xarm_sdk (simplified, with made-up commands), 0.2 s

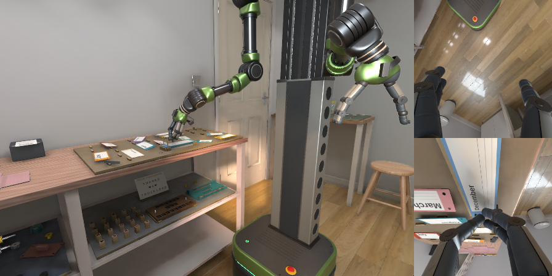R 469 -371 68, 48 -6 -87, 1 100 -6, 0, tips 0 -5 145, 12 6 147, -12 7 147. L 321 391 214, 0 0 -100, -58 82 0, 126, tips 0 75 145, 12 -74 147, -12 -74 147. Base. Camera 988 534 295, -62 -75 -22, -77 64 -3
right.set_servo_cartesian([468.9, -371.2, 68.0, -175.9, 28.8, -178.5])
right.set_gripper_position(0)
right.move_thumb(0.0, -5.2, 145.4)
right.move_index(11.5, 6.3, 147.1)
right.move_middle(-11.5, 7.1, 146.9)
left.set_servo_cartesian([321.5, 391.5, 213.7, 179.9, 0.0, -144.6])
left.set_gripper_position(850)
left.move_thumb(0.0, 75.2, 145.4)
left.move_index(11.5, -74.1, 146.5)
left.move_middle(-11.5, -74.1, 146.5)
base.move(0.0, 0.0, 0.0)

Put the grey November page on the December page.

right.set_servo_cartesian([468.9, -372.3, 72.8, -177.0, 20.1, -179.0])
right.move_thumb(0.0, -0.2, 143.4)
right.move_index(11.5, 3.3, 145.1)
right.move_middle(-11.5, 4.1, 144.9)
